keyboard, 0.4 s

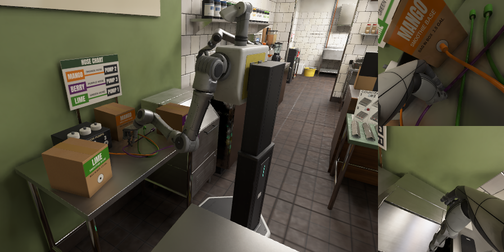R 117 270 1842, 0 100 0, -76 0 65, 104, tips 9 -10 133, 25 112 135, 7 113 135, -11 113 131. L -365 689 1259, -14 97 -22, 85 0 -52, 0, tips 16 -38 135, 18 -57 136, 7 -47 75, -11 -44 67. Base. Camera 709, 1 41 91, 100 -2 0

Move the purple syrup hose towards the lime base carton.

L> a9 r7 s17 q1 middle 0 0 -3 ring 0 -1 -4
